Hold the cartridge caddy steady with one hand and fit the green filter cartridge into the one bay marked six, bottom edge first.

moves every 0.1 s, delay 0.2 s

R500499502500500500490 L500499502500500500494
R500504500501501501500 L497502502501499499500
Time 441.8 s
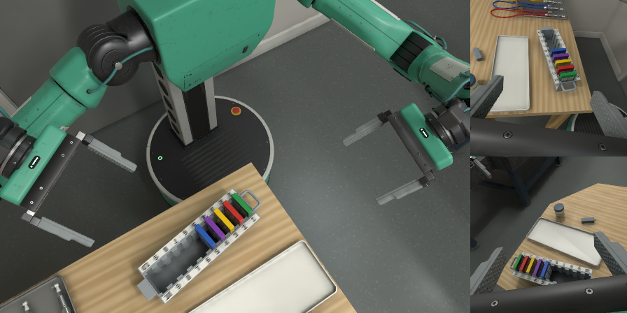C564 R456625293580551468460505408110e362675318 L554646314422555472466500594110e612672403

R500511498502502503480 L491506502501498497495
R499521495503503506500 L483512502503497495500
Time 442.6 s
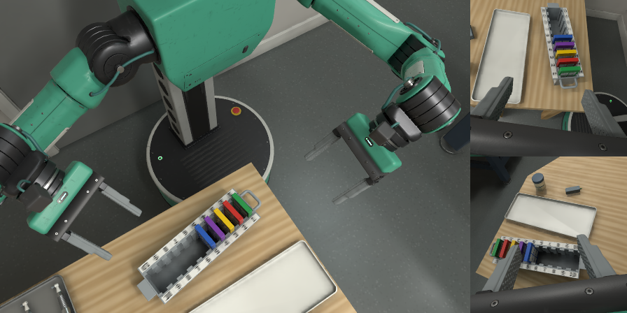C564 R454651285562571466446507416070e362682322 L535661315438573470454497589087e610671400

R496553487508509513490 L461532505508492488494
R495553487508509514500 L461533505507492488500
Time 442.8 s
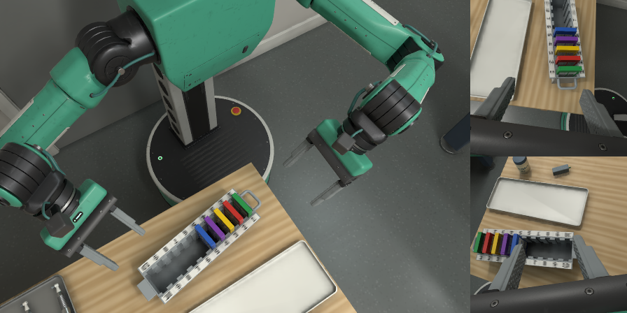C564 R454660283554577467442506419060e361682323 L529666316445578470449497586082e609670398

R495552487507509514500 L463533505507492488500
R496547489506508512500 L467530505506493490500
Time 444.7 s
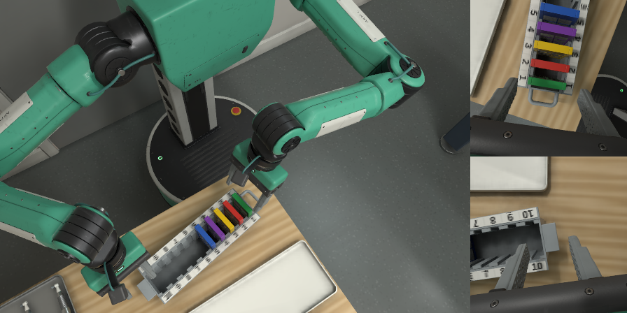C564 R451696273522594475425500433050e358674323 L504689319474594476433500575076e592667381

R503514497 L497517499
R503517497 L498518499
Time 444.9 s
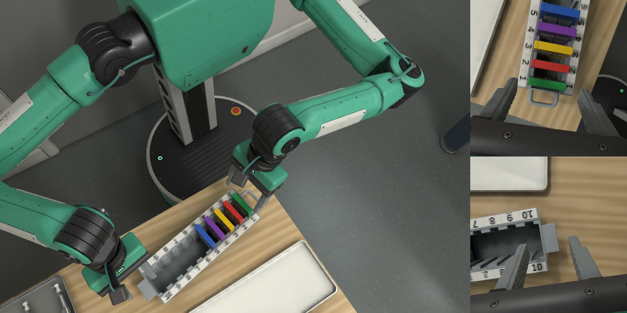C564 R451698272522594475425500433050e359675322 L503691319474594476434500575076e592669381

R502518499 L499518500500500499500
R501517501 L500517501
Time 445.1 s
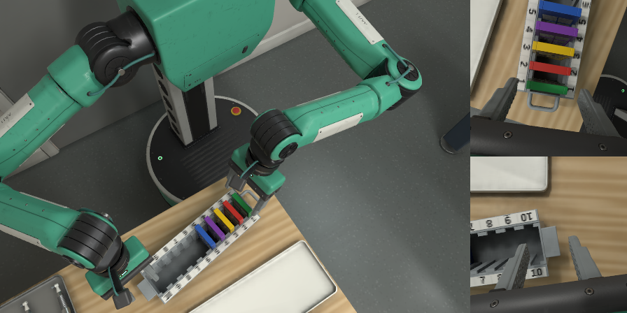C564 R452700272522594476425500434050e359675322 L503694318474594477434500575076e591670381

R500515502 L500515502
R500512502 L500512502
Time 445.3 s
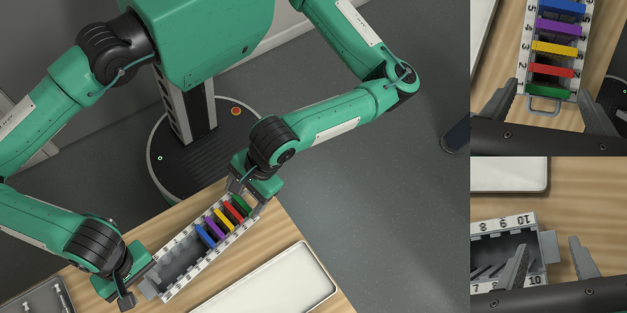C564 R452704271522594476425500434050e359677323 L503698318474594477434500575076e591672381

R500505501 L500507501
hold
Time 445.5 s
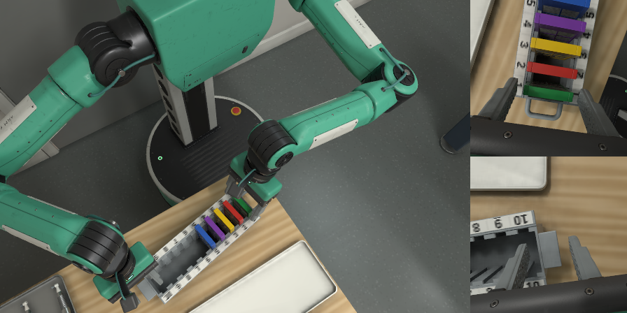C564 R452709271522594476425500433050e359679324 L503702318475594477434501575076e591674382

hold
R500499502500500500460
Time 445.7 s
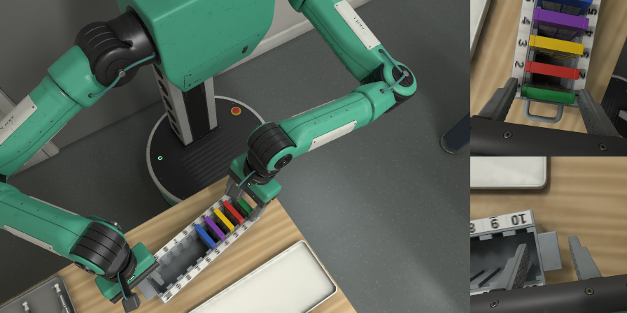C564 R452710271522594476425500433050e359679324 L502704318475594477434501575076e591674382

R500499502500500500460
R500499501500500500462
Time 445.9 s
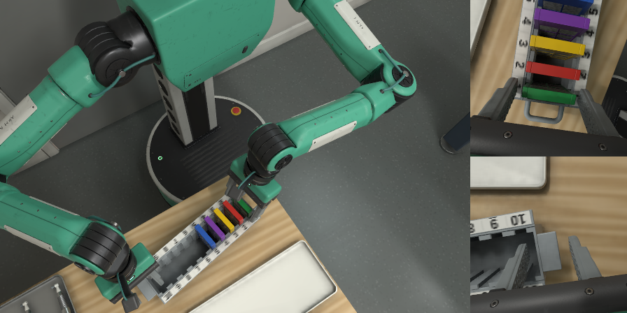C564 R452710271522594476425500433050e359679324 L503704318475594477434501575076e591674382

hold
hold
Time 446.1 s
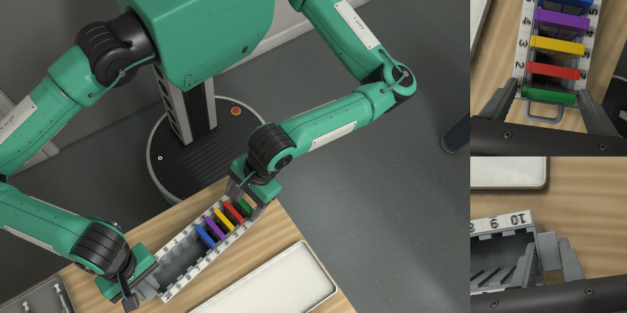C564 R452710271522594476425500433025e359679324 L503704318475594477434501575076e591674382

L500499502500500500460
L500499502500500500460
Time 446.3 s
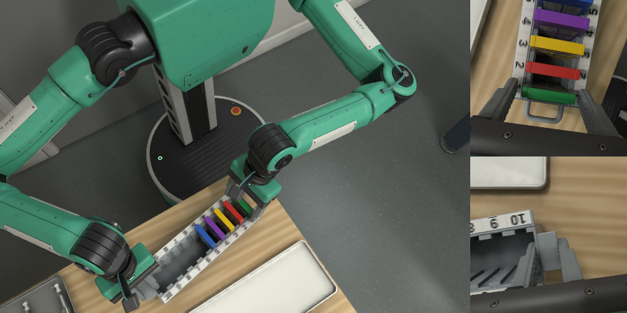C564 R452710271522594476425500433024e359679324 L503704318475594477434501575076e591674382

L500499501500500500460
L500499501500500500490
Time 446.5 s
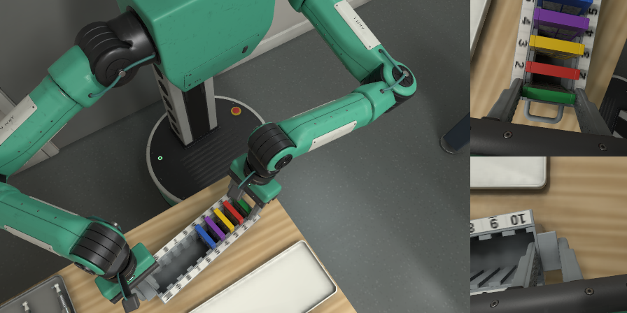C564 R452710271522594476425500433024e359679324 L502704318475594477434501575059e591674382

L500498501500500500490
L500493502500500500490
L500486502
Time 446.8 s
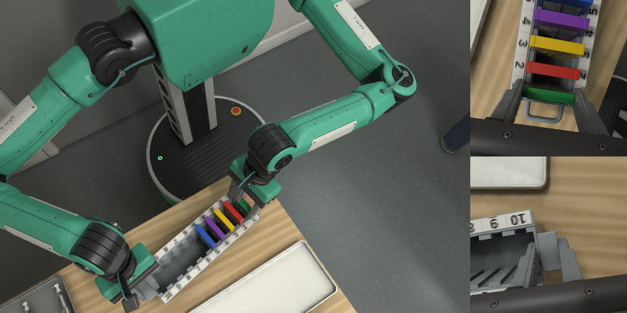C564 R452710271522594476425500433024e359679324 L502704318475594477434500575059e591674382

L500479501
L500473501
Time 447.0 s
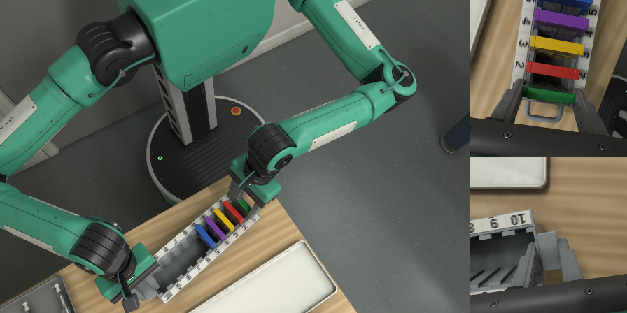C564 R452710271522594476425500433024e359679324 L502703318475594477434500575059e591674382

L500468501
L500466501
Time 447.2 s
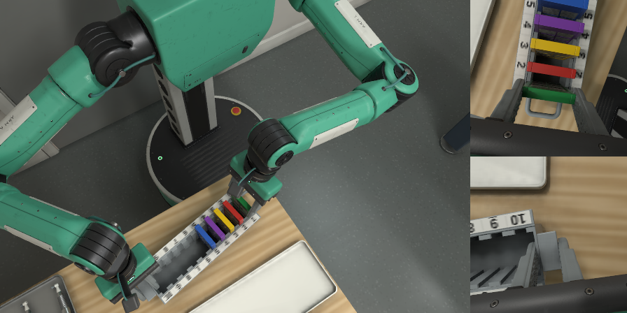C564 R452710271522594476425500433024e359679324 L502699318475594477434500575059e591671381

L500468501
L498470500
